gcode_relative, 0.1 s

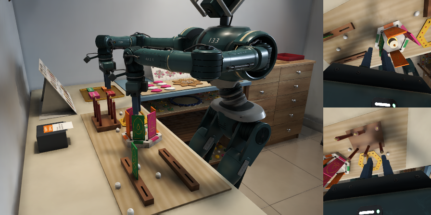R 492 -276 972, -1 0 -100, -1 -100 0, 25. L 461 60 951, 0 0 -100, -54 -84 0, 26. Base. Camera 754 944 1294, -39 -86 -34, -91 41 -1

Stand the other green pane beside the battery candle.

T2 G91 G1 X5.5 Y13.8 Z5.7 A0.0 B0.0 C-3.6 S26.1
